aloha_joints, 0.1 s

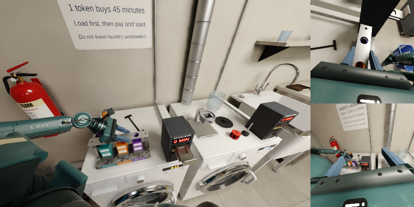R joints 12 55 62 143 -55 74 4, 250 -241 536, 59 80 -7, 81 -59 6, 110. L joints 98 103 -121 125 -66 33 -54, 355 307 167, 45 -60 -66, -80 -60 0, 41. Torso joints 499. Base. Head 25 34. Camera 110 37 593, 75 35 -56, 42 -91 0
[1.703, 1.803, -2.121, 2.190, -1.160, 0.576, -0.940, 0.37, 0.201, 0.963, 1.089, 2.488, -0.951, 1.299, 0.068, 1.00, 0.499, 0.000, 0.000, 0.000, 0.435, 0.600]

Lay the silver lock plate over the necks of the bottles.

[1.707, 1.799, -2.140, 2.172, -1.118, 0.568, -0.979, 0.26, 0.201, 0.963, 1.089, 2.488, -0.952, 1.299, 0.068, 1.00, 0.499, 0.000, 0.000, 0.000, 0.432, 0.600]
